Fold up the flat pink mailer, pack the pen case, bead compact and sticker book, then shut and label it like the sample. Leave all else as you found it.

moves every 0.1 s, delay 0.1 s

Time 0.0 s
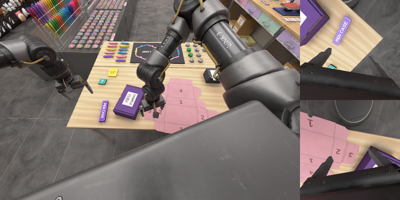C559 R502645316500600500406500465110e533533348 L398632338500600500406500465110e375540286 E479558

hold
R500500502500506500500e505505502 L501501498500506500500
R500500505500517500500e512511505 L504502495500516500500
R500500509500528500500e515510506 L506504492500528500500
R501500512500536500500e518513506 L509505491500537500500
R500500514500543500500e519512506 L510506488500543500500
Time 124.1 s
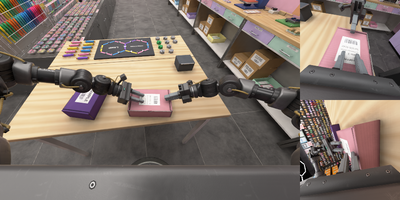C554 R520618336408540503540592500009e632576294 L490619336587549499497504400030e380551315 E500554

R507490500 L492488501
R514476500499500499525 L485474501501499501517
R522463500 L478462501
R526460498500500500540 L474459499500500500532
R530460499500500500536 L470460500
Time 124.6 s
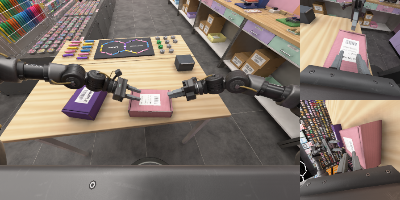C555 R525610335409540503540591499021e636570291 L485610336587550500498505400046e374545310 E500554

R529464500500499500540 L470464500500501500520e478476475
R526470500500499500530 L473470501
R520476500 L479477500
R512487499 L488487500
hold
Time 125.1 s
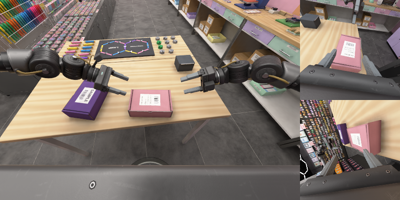C555 R538593335409540502540591499080e643561283 L471593337587550500497505400080e363535299 E500554

hold
R500500501
hold
hold
hold
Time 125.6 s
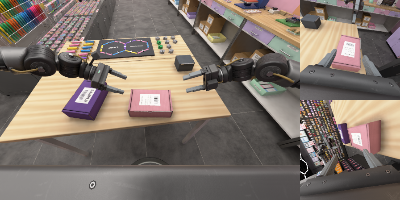C555 R540592335409540502540591499080e644560282 L470592337587550500497505400080e363534298 E500554

hold
hold
hold
hold
hold
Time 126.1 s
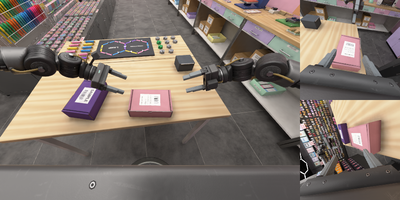C555 R540592335409540502540591499080e644560282 L470592337587550500497505400080e363534298 E500554

hold
hold
hold
hold
hold
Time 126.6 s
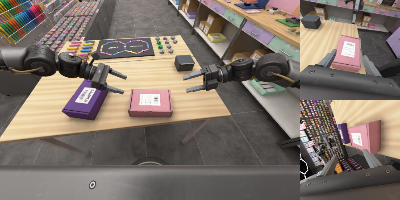C555 R540592335409540502540591499080e644560282 L470592337587550500497505400080e363534298 E500554

done
